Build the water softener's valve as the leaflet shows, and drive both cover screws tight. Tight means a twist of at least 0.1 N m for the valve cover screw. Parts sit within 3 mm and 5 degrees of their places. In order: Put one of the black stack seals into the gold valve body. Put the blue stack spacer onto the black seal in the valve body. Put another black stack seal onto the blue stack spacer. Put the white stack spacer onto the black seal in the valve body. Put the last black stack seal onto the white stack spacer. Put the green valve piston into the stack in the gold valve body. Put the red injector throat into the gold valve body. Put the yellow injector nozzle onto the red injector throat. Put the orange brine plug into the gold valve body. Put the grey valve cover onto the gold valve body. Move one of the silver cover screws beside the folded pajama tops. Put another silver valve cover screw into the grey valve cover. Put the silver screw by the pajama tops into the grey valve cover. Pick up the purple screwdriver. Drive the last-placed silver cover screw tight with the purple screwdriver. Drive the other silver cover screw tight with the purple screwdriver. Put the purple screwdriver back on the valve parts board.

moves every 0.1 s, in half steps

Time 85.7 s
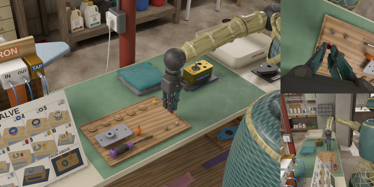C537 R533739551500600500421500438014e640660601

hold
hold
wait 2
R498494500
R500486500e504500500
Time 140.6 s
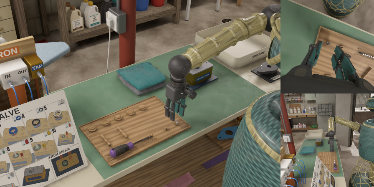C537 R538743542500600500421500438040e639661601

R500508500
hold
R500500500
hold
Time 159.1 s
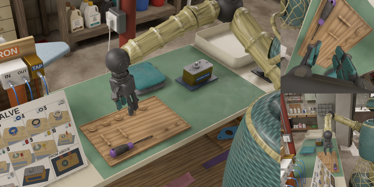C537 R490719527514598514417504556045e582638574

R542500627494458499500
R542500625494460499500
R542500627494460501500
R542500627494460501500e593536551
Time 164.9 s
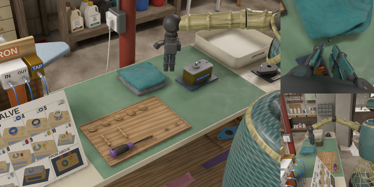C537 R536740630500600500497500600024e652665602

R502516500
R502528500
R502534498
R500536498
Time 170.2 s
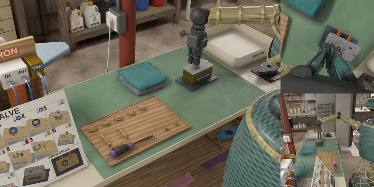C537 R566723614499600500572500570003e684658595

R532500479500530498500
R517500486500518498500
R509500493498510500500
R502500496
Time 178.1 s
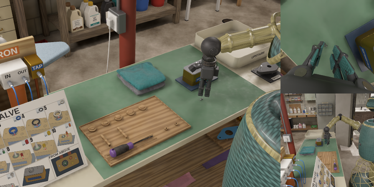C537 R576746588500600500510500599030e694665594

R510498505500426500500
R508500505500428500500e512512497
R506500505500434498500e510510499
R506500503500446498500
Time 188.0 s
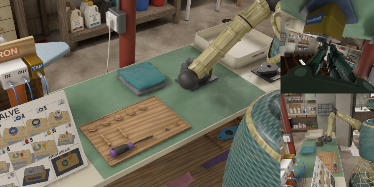C537 R562728617519526595402500519010e636634591

R500500502e483478486
R500502502e485484488
R502502502e491490493
hold
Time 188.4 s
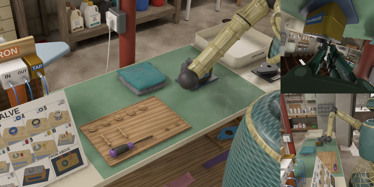C537 R562729618519526595402500520010e633630589

hold
hold
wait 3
Re491492493
R498502498e481484488
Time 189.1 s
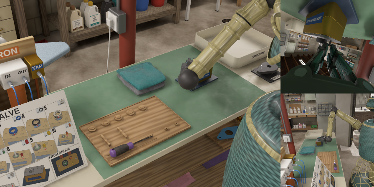C537 R562729618519526595402500520010e632629588

Re477482486
R500504498e481484488
hold
R500502500
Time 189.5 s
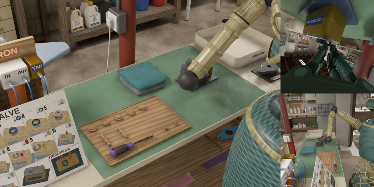C537 R562729617519526595402500520010e628626586

hold
hold
R500500498
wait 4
R500500500
hold
R500502502
hold
R500502500
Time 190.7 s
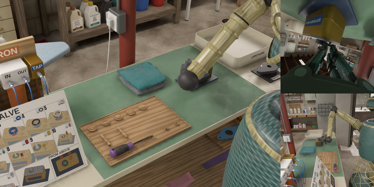C537 R562730618519526595402500520010e628626586

R500502500
R500502500
R500502500
hold
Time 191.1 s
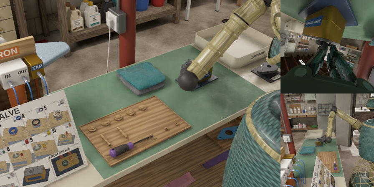C537 R562730618519526595402500520010e628627586

hold
hold
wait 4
R500500500502500500510
R500500500500500500507
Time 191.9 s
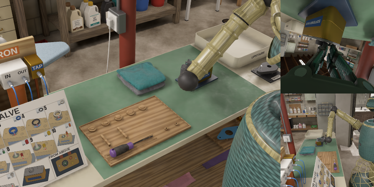C537 R562731618519526595402500520010e628627586

hold
hold
hold
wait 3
R500494500
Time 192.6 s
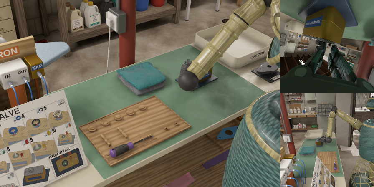C537 R562731618519526595402500520017e628627586

R500490498
R498478498
R497464494500500500533
R490452483498502500500
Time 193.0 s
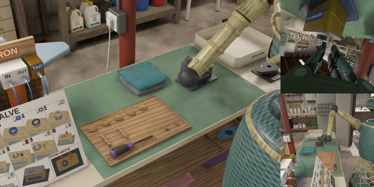C537 R562726617519526595402500520017e630624585

R479450470496506504500
R461458448489510507500e473462469
R447472426485512511500e448458461
R435484405481516512500e437474468
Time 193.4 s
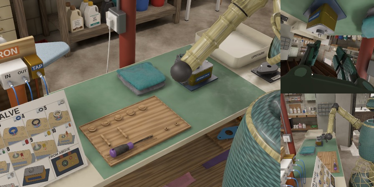C537 R553717604524536590404496527050e625616578

R426494392476518516500e435496482
R423502388474518516500e421484464
R423502388474518516500e416478454
R419500382474520516500
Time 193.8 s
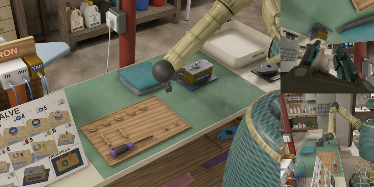C537 R537717580530554579409491541050e609612571

R421500382474520516500
R423504388474520518500
R421504386474518518500
R419502384474518516500e437524486
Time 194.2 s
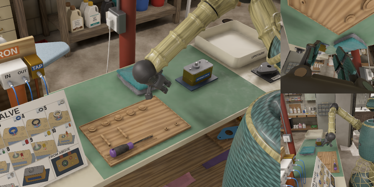C537 R520717555532571563417490555050e595615566

R421502384474520516500e437528486
R421504388474520518500
R421502386474518518500
R421500384476518518500
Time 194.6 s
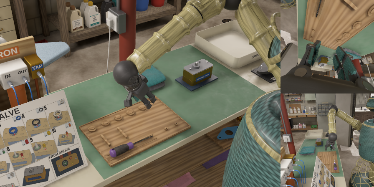C537 R506718533531583546425491566050e581620561

R419504384474520518500
R421508388474520518500
R426514394474518516500
R433528405479516514500
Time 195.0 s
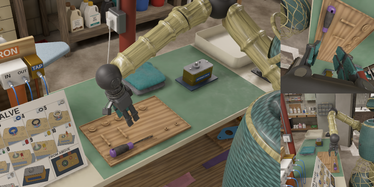C537 R488720506526593525437497578050e569626555

R441544420481514514500
R457560442487510511500
R474568461491506507500
R484562478
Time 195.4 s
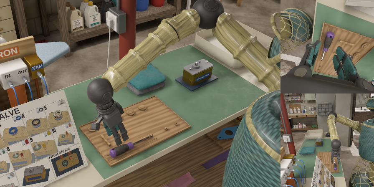C537 R480732494522596515443500582050e559635552

R493550491
R498532498
R500518500
hold
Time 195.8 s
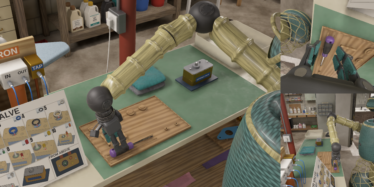C537 R479738494521597515443500582050e556639552

hold
hold
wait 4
R502508502500500500494
R506520505
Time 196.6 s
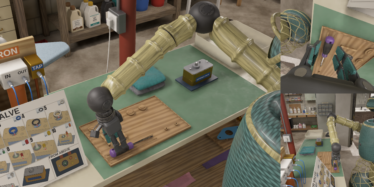C537 R479739494521597515443500582044e556639552

R509532507
R509538509500498500500
R509538507
R508534505
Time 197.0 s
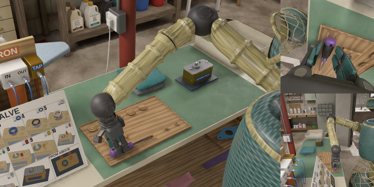C537 R481746496521597515442500582044e556642554

R506524505
R504516502
hold
R502502500500500500483
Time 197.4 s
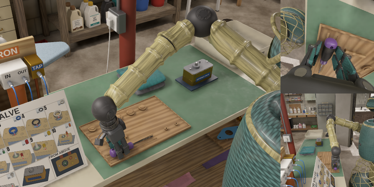C537 R482750496521597515442500582044e555644555

R500500500
hold
hold
R500498500
R500490500495500506500
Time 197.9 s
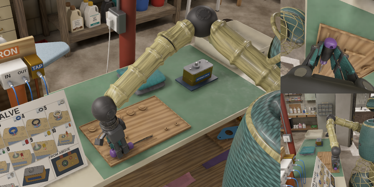C537 R482750496521597515442500582033e555644555

R502478502493500511500
R507458507486500519500
R511440507481500526500
R519426514474502536500
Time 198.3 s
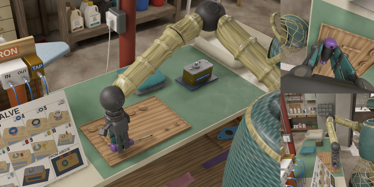C537 R483742497508600506442500581033e566641563

R526420519470500543500
R536422526465500547500e652474585
R543428530463500549500e665450562
R547436531465500547500e664462552
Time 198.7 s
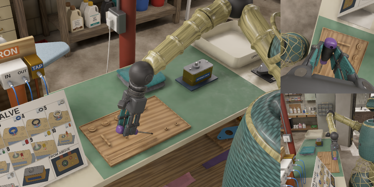C537 R490726502474595482442500582033e596634580

R549446533467500545500e659508562
R551456537470500543500
R552464539470500541500
R557470538470498543500
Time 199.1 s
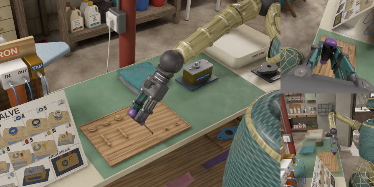C537 R500716510446576463443500582033e629641593

R558480540470498543500
R558490542470500541500e645626538
R553496537472500537500e626628524
R547500531477500534500e611634515
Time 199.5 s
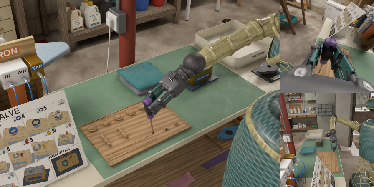C537 R511713517429550450442500582033e659666602

R534504523484500525500e578618506
R523506516488500517500e554590501
R509508507e528554501
R502514500e508526501
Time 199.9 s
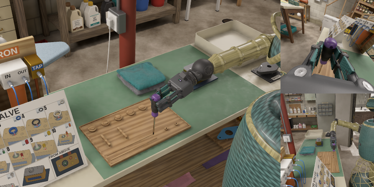C537 R518714522422532446443500582033e672685603

R498518498e500512502
R498518500e500508502
R500512500e498506500
Re498502500
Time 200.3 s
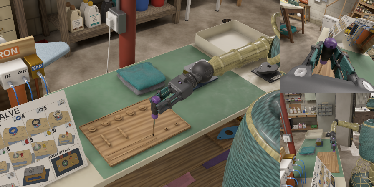C537 R518716522422531446443499582033e672687603

R498510498500498498500e500498502
hold
hold
R500510500501500494500
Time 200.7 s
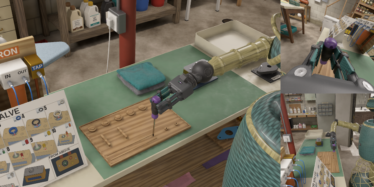C537 R518716522422531445442499582033e672687603

R504510502505500490500
R508510505510500485500
R511510507514500477500
R511510509517500472500
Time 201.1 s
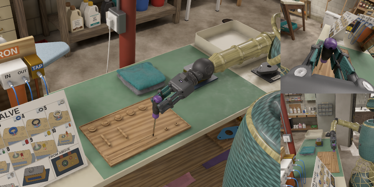C537 R520716523425539447442499582033e672679602

R509510509521500468500
R504510502526500462500
R498508500528500459500
R496508498528502457500
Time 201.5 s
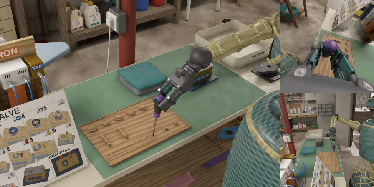C537 R521715524438564455442500581032e664659600

R496510498528502457500
R496512498530500457500
R494512497530500457500
R494514495531500455500
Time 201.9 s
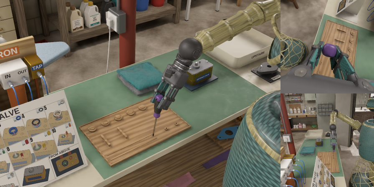C537 R521715524459586471442500581032e648640594

R494514495530500457500
R494516495528500459500
R494518497526502464500
R496518500519500472500
